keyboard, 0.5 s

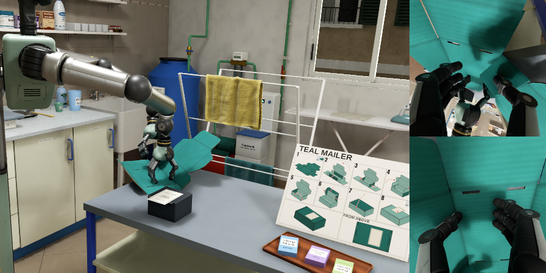R -152 619 1671, -1 100 0, -91 -1 -42, 56, tips 0 -38 145, 23 36 146, 0 36 146, -23 36 147. L -216 566 1832, 7 81 -59, 88 23 42, 56, tips 0 38 145, 23 -36 147, 0 -36 146, -23 -35 146. Base. Camera 639, 1 25 97, 100 -5 0

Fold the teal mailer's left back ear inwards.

R> s1 x1 thumb 0 1 0 ring 0 1 0 L> d22 f23 s25 x1
